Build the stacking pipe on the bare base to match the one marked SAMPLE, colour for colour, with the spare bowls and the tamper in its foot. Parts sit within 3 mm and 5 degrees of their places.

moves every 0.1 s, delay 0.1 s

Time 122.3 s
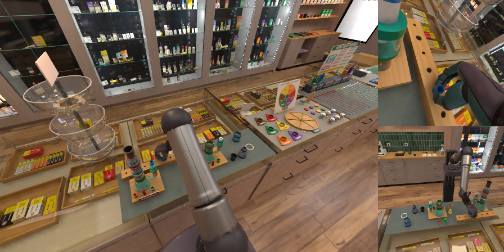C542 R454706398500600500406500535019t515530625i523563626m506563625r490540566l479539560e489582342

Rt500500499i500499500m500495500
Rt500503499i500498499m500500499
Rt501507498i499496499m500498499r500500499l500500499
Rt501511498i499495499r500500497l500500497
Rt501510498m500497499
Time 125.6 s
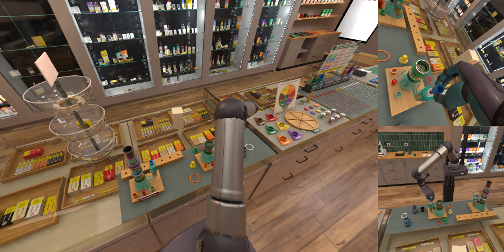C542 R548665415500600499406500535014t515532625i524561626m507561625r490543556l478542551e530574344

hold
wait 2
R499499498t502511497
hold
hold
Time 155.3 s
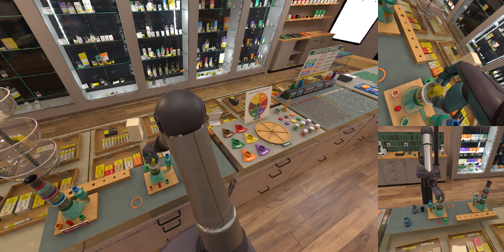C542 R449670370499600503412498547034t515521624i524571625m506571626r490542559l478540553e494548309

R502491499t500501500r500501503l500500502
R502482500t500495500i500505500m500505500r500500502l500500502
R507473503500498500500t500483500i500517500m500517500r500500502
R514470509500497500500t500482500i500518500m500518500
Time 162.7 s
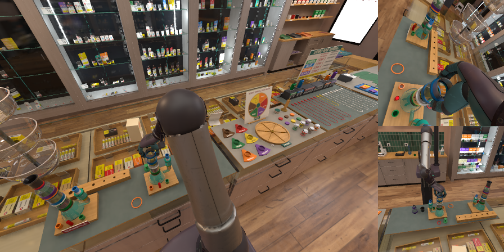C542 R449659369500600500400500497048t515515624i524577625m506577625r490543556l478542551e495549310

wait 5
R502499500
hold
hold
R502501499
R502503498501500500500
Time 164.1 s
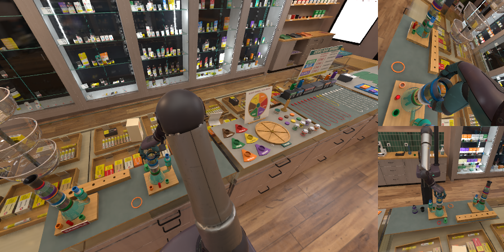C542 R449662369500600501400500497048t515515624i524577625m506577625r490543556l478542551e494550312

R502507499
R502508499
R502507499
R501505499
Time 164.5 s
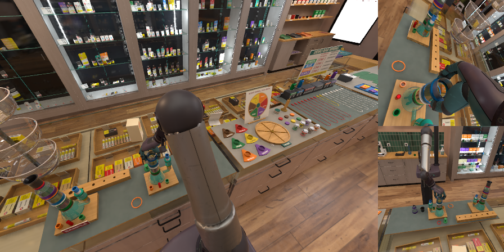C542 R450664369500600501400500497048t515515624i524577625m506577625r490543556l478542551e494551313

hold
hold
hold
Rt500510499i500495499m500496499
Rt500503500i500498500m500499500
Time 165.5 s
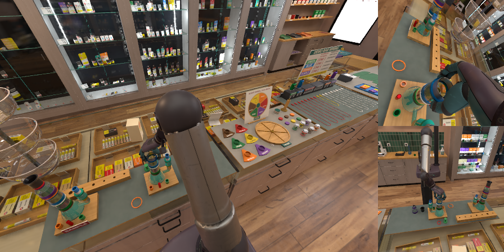C542 R450666369500600501400500497054t515512625i524580625m506580626r490543556l478542551e493551314

Ri500504500r500498507l501498505
R501498499r500500504l500500504
R501491499r500500504l500499503
R501482499r500500502l500500502
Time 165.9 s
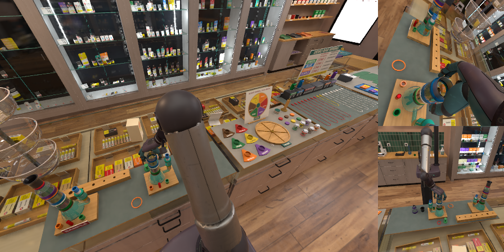C542 R450666369500600501400500497065t515507625i524587625m506586626r490541562l479540556e493551314

R501471499r500500502l500500502
R501464499r500500502
R502463499r500500502
R501467499r500499501l501500501
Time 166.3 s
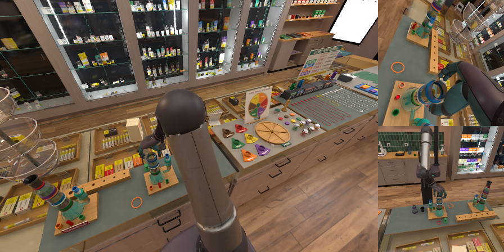C542 R450658369500600501400500497065t515507625i524587625m506586626r490541565l478540558e495548310

R502478500r500499501
hold
Rl500499501
R501499499
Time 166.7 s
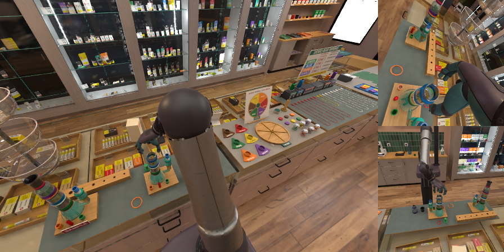C542 R450650369500600501400500497065t515507625i524587625m506586626r490540566l479540559e497546306

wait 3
R501499499
Rt501498500i499502500m500495498
Rt500493501i496509501m499481490
Rt500486500i494513500m499462470
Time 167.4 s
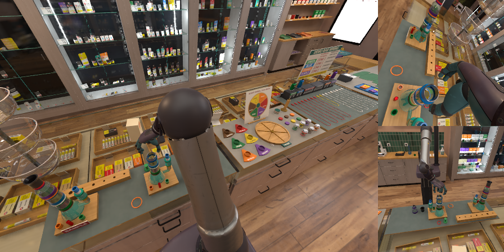C542 R449650369500600501400500497065t515506625i524588626m506584624r490540566l479539560e497546305

Rt500484498i494513499m500464455
Rt501488498i495510498m501478461
Ri497506498
Rt500497499m501499492
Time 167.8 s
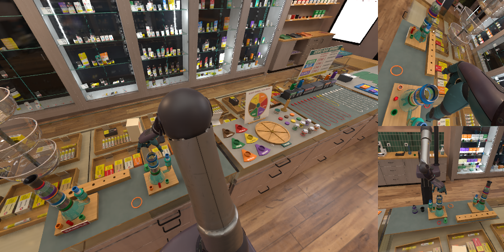C542 R449650369500600501400500497070t515489623i517604624m506544579r490540566l479539560e497546305

hold
R502500498t499505501i499495501m500500499
R501501490500501500500t500515501i499488501
R500503479500502500500t500517499i500488501
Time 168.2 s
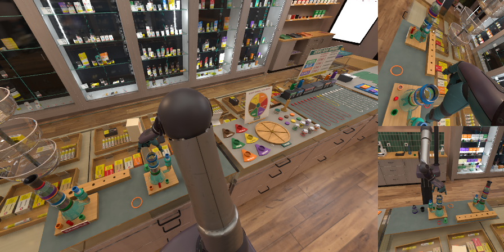C542 R450650369500600501400500497067t515490623i515600625m506544574r490540566l479539560e497546305

R494511466500503500500t500514496i500492500
R488521458500503500500t500507495i500492491
R479533458t500504494i500497496
R473543463i500496492
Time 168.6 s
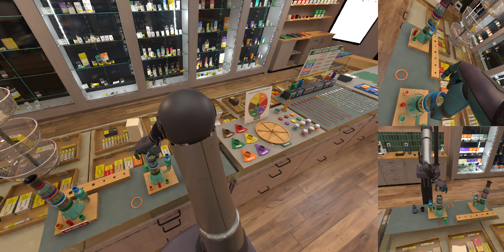C542 R447654359500600501400500500043t515507620i515586622m506544574r490540566l479539560e498544301

R469550469t500504497i500499501m500500499r500500499l500500499e480514520
R470555473499499500500t500500499i500498497m500499500r500500499l501500500e477520527
R472556474500497500500i500500498m500499500r499500500
R476558474500495500500t499498500m500500501r500500501
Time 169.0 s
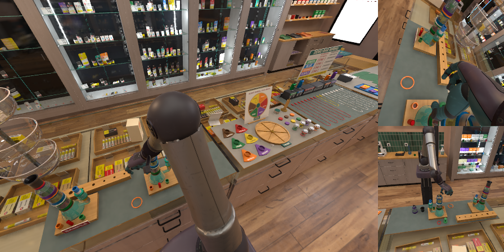C542 R437671348500600500400500500039t515510616i515584619m506543574r490540566l479539559e492548306

R479559473500494500500t500499500
R483560473500493501500m500501500
R487558475500492501500
R491554477500492501500
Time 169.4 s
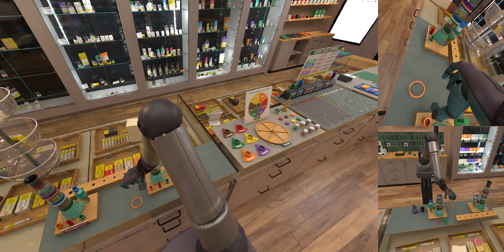C542 R429691340501600500400501493041t515509616i515585617m506544575r490540567l479539560e483558316

R494544483500493500500
R497532489500495500500
R500518494
R501508497
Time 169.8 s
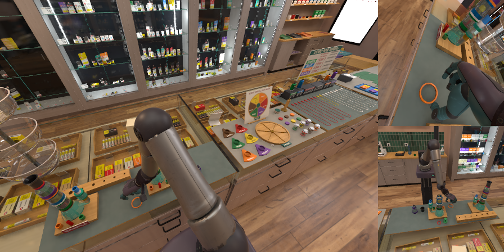C542 R427705334501600500401501485041t515509616i515585617m506544574r490540567l479539560e476569324

R502502499500499501500
hold
R501499500
hold
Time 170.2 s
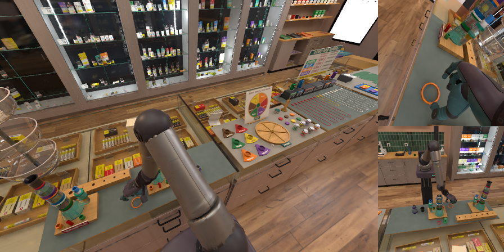C542 R427707334500600500401500484041t515509616i515585617m506544574r490540567l479539560e475571325

R501502499
R501508500
R501515500
R501520501
R502522500
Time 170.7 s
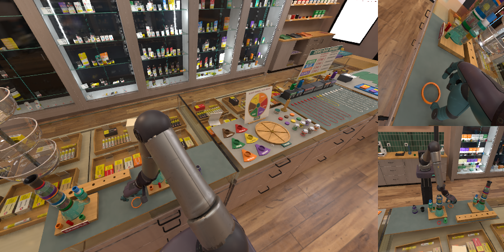C542 R427709334500600500401500484041t515509616i515585617m506544574r490540567l479539560e474573327

R501521500
R502518499
R502514499
R501510500t500505493i500495493
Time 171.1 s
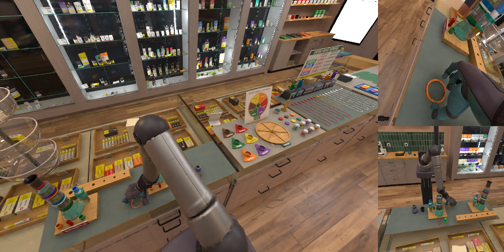C542 R427716334500600499401500484041t515509616i515585617m506544574r490540567l479539560e472579329

R501507500
R501505500t500504493i500495493
R502504499t501504495i501496496
R502503499t500500501i500499500r500500499
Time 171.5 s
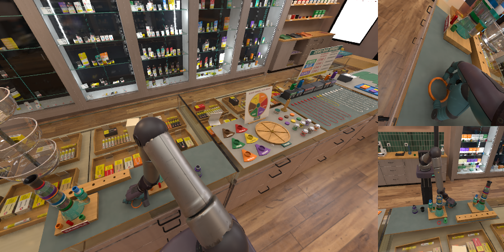C542 R427719334500600500401500484033t515514610i515580610m506544574r490540567l479539560e471582330

R502503499t500502502i500497501m500500498r500500498l500500499
Rt499503502i500496501m500500497r500500497l500500497
Rt500504501m500500497r500500497
Rm500500497r500500497l501500497
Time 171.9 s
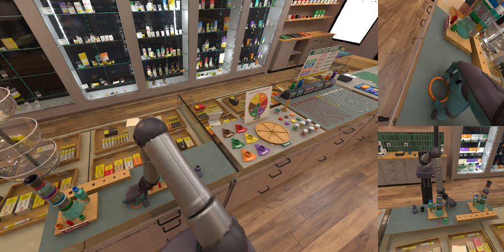C542 R426720335500600500401500484033t515514610i516579609m506544573r490540565l479539559e470583331

Rm500500497r500500497l501500497
hold
Rm500500497r500501497l500501498
hold
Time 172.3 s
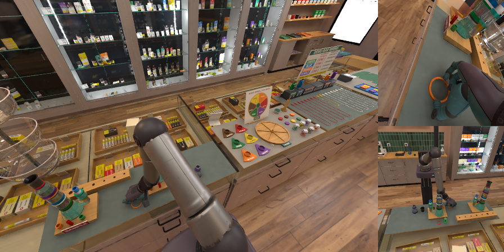C542 R426719335500600500401500484033t515514610i516579609m506544569r490540561l479539555e470583331

Ri500497501m500500497l500501499
hold
Rr499501499l500501499
R502502499
R502495499
R503486500
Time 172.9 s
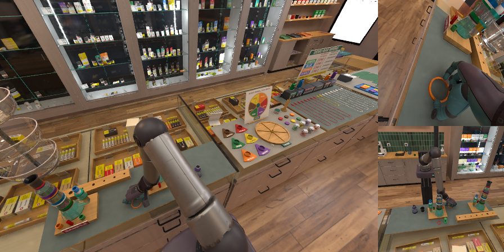C542 R426719335500600500401500484033t515514610i515579610m506544566r490541559l478541553e470582331

R504471501501499500500i501496499
R507456503t500504499r500501499
R510444505501497500500i501495498m500501499l500500499
R513439508500497500500m500501498r500501498
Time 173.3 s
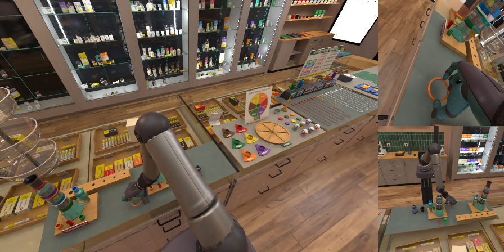C542 R428710335500600501401500483032t515515611i516579610m506544566r490542558l478541553e474576328

R516437510500496500500r500501498l500501498
R517436512499495500500i500496499m500500498
R519436513499494499500
R519437515499494499500
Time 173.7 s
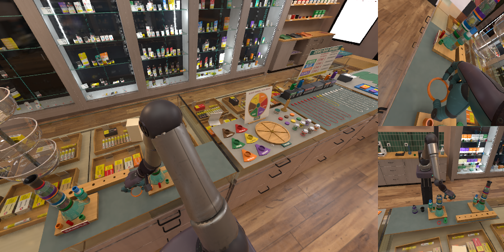C542 R432689339499600501402499478032t515514610i516578610m506545563r490543556l478542551e483560319

R519438517500493499500
R519439520500493500500
R519440525500493500500
R520443530500493499500
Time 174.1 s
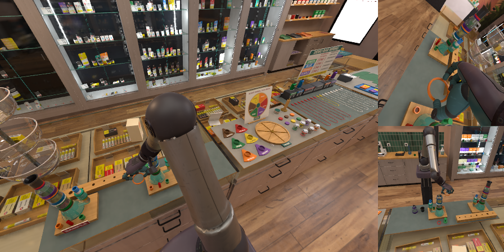C542 R438669345500600501404500471032t515514610i516578610m506545563r490543556l478542551e490550309

R521451538500493499500
R522462545500493499500
R523482549499494500500
R523499546499495500500
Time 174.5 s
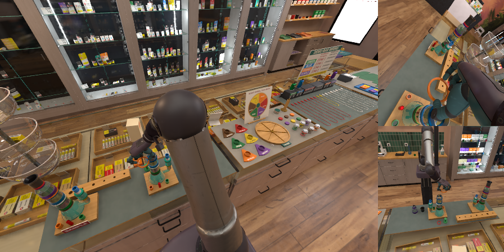C542 R444653358500600501407501463032t515514610i516578610m506545563r490543556l478542551e495547306

R517512534500496500500
R511516520
R505512508
R503507501
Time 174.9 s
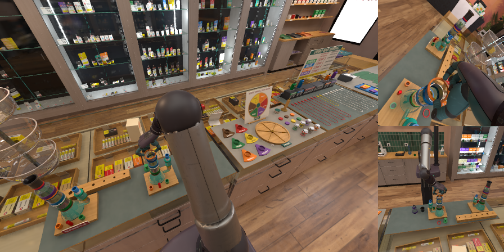C542 R449656368500600500409500459032t515514610i516578610m506545563r490543556l478542551e493552314

hold
hold
hold
R501500502495500497500
R500501504492500494500
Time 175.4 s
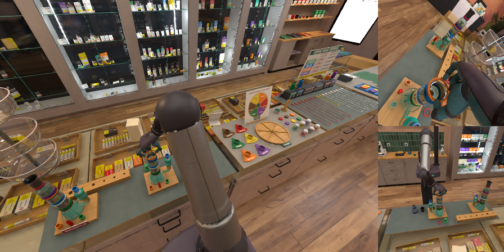C542 R449657369500600501409501459032t515514610i516578610m506545563r490543556l478542551e493553316

R500502504492500494500
R500504502495500496500
R501505500
R502505499
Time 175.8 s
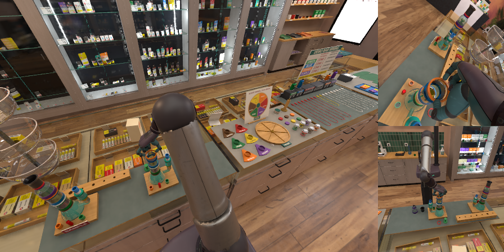C542 R449658370506600493409503459032t515514610i516578610m506545563r490543556l478542551e490556319

R502507499
R501508499
R501510499
R501509499
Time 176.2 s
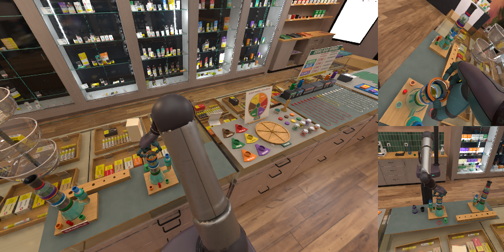C542 R449661370507599492409503459032t515514610i516578610m506545563r490543556l478542551e489557320

R502507499
hold
hold
hold
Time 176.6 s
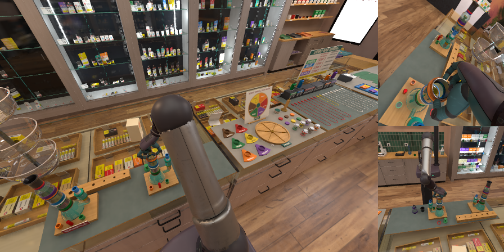C542 R449663370506600492409503459032t515514610i516578610m506545563r490543556l478542551e489558321

R501500500
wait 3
R502500499t500502500i500498500
Rt500500501i500499500
Rt500498504i500502504
Rt499497505i499503505
Ri500503504
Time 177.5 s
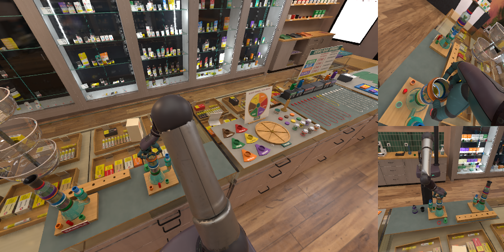C542 R449663370506600493409503459034t515513613i515579611m506545563r490543556l478542551e489558321

Rt499499501
R501497499t499500500
R501491499i500499500
R501483499
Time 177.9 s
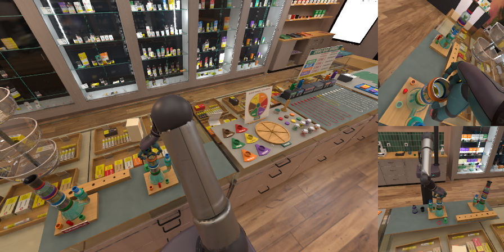C542 R449663370506600492409503459038t514511615i515582614m506545563r490543556l478542551e489558321

R501475499t501501500i500500501m500500501
R501472499t501500499i500501501m500499505r500498504l500500503
R501474499i500502501m500500506r500499504l501498505
R501480500m500500506r500498507l501498506
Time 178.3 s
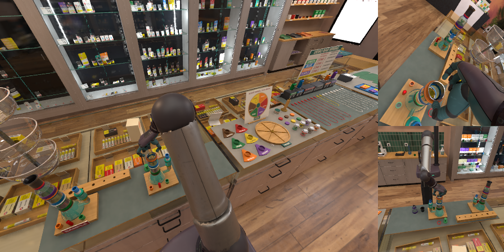C542 R449656370506600493409503459037t515512615i515582615m506544566r490542558l478542552e490556318

Rt500499500i500501500m500500506l500499503
R502495500t500499500m500499505r500499505l500500502
R502498499m500499504r500500502l500500502
Rr500500502
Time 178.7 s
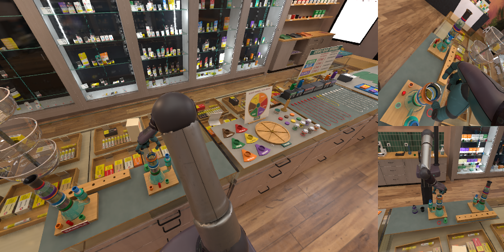C542 R449652370506600493409503459038t515511614i515583615m506544573r490540565l478540557e491554317

hold
Rl500499501
Rt501498502i500503503m500500504
Rt501492507i502511508m499502521
Rt501484509i504518509m499523542l501500501
Rt495482506i507517505m500555545
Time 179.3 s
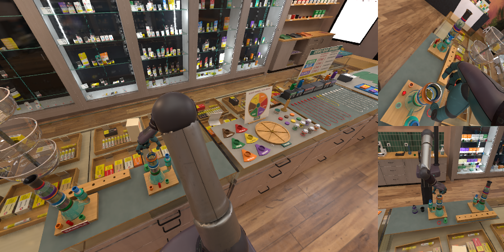C542 R449652370506600492409503459047t516505619i516591621m506543587r490540566l478539559e491554316

Rt499487503i506507503m501554530
Rt501492500i505502501m501538511
Rt502497500i502502500m501519500
hold
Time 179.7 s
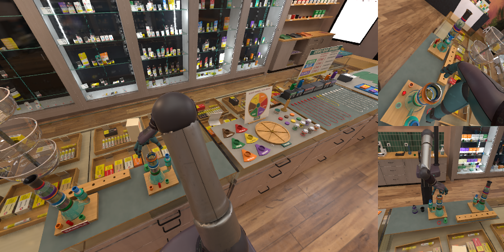C542 R449652370506600492409503459096t515489623i523604625m506599626r490540566l479539560e491554316

R500499500t500506501i500494500m500496499
R496499506500498501500t500512501i500488501m500489500
R489501513501496501500t500514501i500487500m500488500
R480507523501492501500t500512500i500489500m500488500
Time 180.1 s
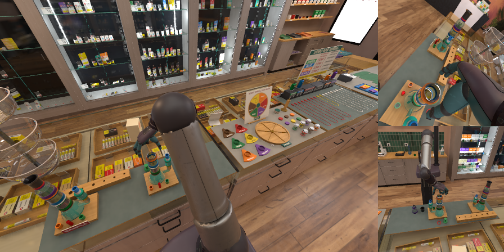C542 R448652371506600493409502458085t515497624i523595626m506597625r490540566l479539560e491554317

R472516529502488501500t500512500i500489500m500488500
R467528530502484502500t500512500i500488500m500488500
R467540527502482503500t500513500i500488500m500488500e480551539
R473549521502481503500t500511500i500488500m500488500e482554537
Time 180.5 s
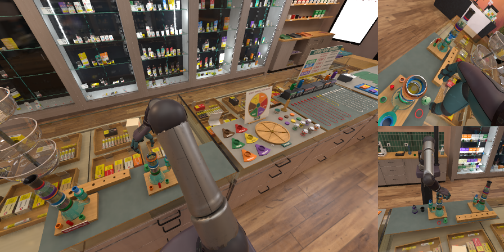C542 R439658380506600495416502446056t515511625i523581625m506582626r490540566l479539560e485564325

R479556515502481503500t500509500i500495500m500495500e485555533
R486560510502482504500t500502500i500495500m500495500
R490562506502482504500t500502500m500497500
R495559504502484504500l500500499
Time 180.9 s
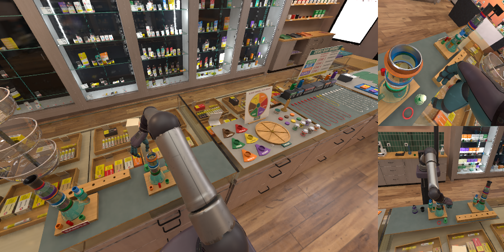C542 R431677385503600498429501429038t515520625i523573625m506574626r490540566l479539560e480582337

R497554502502487503500t500507499i500496499m500496499r500500498l500500498
R500543501501491502500t500502500i500499500m500499500r500500501l500499500
R501531500501495501500i500501500r500500501l500500501
R501517499501497501500m500501500r500500501l500500501
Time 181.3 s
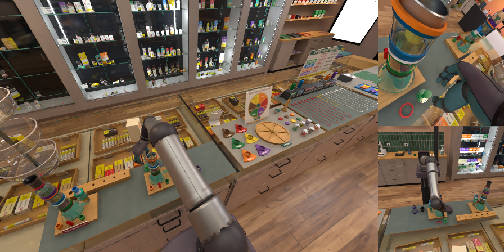C542 R430694386500600499440500420031t515524624i523570625m506570625r490540566l479539559e476597342

Rm500501500
R501502499
hold
hold
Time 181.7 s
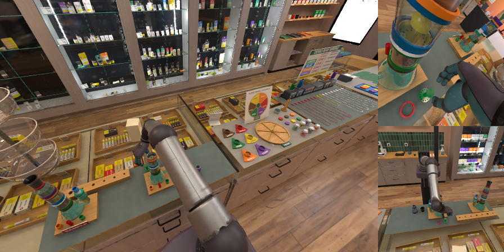C542 R430697386500600500442500419034t515523625i523571625m506571625r490540566l479539560e476600343

hold
R502504500
R503510500500501500500
R503519500
R502525500
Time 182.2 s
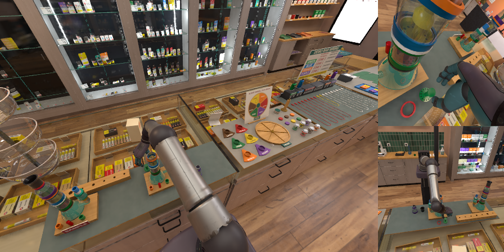C542 R430699387500600500441500419034t515523625i523571625m506571625r490540566l479539560e476601343

R502528499
R502527499t500506500i500495500m500495500
R502521499
R502514499i500495500m500495500
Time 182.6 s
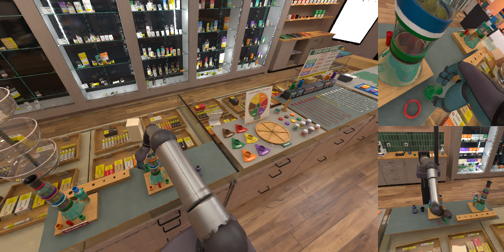C542 R430708387500600500441500419029t515525625i523569625m506569625r490540566l479539560e475608344

Rt500505500i500495500m500495500
R501502499t500504500i500495500m500495500
Rt500504500i500495500m500495500
Rt500505500i500495500m500495500
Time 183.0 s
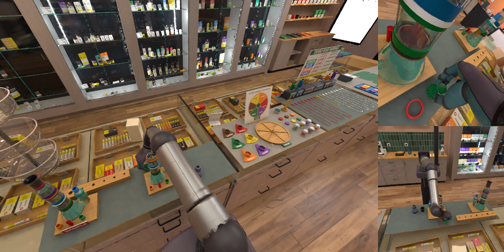C542 R430711387500600500441500419017t515531625i523563625m506563625r490540566l479539560e475611345

Rt500505500i500495500m500495500
Rt500505500i500495500m500495500
Rt500505500i500495500m500495500
Rt500502499i500499499m500499499
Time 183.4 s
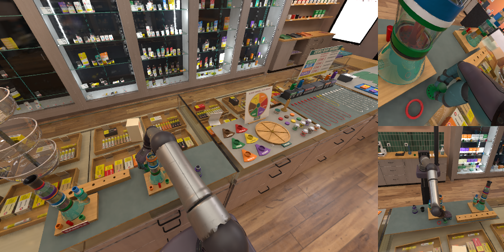C542 R430711387500600500441500419008t515535625i524558626m506557626r490540566l479539560e475611345

Rt500506498i499497499m500498499r500500499l500500499
Rt501511496i499496498m500497498r500500497l501500497
R502495499t501510497m500496498
R502487499i499495498m500495498r500500497e503492501
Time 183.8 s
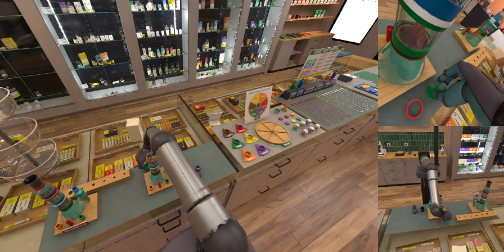C542 R430711386500600500441500419006t515537624i524558626m506557625r490540564l479539558e475611345

R502473500500503500500r500500497l501500498e505479499
R503458500500506500500l501500498e506466496
R504445500500510500500r500500497l500500498e507455492
R504437500500512500500r500500497l500500498e509449488
